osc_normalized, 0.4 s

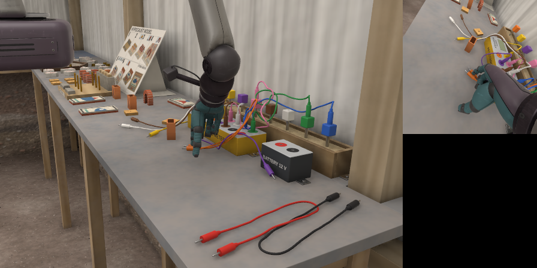R 420 -21 29, -20 -6 -98, 37 92 -13, 60, tips 15 -1 124, 15 106 123, 6 43 74, -10 41 66, -21 39 60. Base. Camera 28 -824 352, 43 85 -31, 89 -45 1

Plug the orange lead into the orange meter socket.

[-0.064, -0.105, 0.008, 0.000, 0.000, 0.000, 0.16, 0.000, 0.000, 0.000, 0.003, -0.043, -0.002, 0.000, 0.000, 0.000, 0.000, 0.000, 0.000, 0.000, 0.000, 0.000, 0.000, 0.000, 0.000]
